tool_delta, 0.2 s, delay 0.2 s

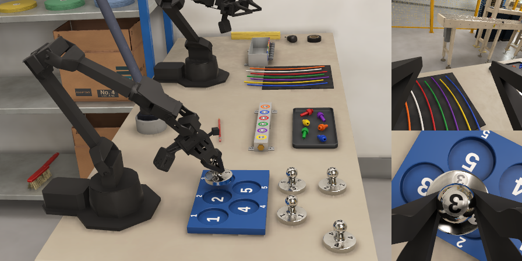R -2 693 1258, 46 87 18, 39 -2 -92, 26. L 179 519 2138, 80 14 -58, -57 -10 -82, 66. Camera 777, -3 42 91, 100 8 0

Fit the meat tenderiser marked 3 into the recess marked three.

R516458523507500487490 L500500500
